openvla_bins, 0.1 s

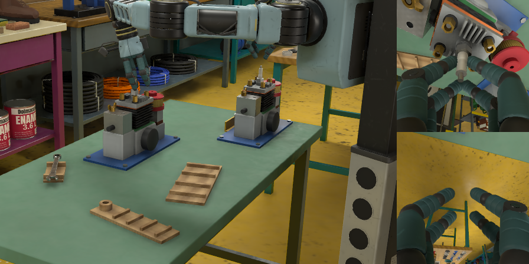R 218 -275 2176, 4 81 58, -97 -10 21, 19, tips 19 -18 131, 19 17 131, -19 17 131, -19 -17 131. L -163 -139 1786, 24 94 26, 2 -27 96, 8, tips 19 11 130, 19 -13 130, -19 -7 128, -19 5 128. Base. Camera 648, 3 -95 -32

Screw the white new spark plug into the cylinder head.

128 128 128 128 128 128 42 128 128 128 128 128 128 128 128 128 128 128 128 126 129 125 127 168 142 0 128 128 128 128 128 128 128 128 128 128 128 128 128 128 128
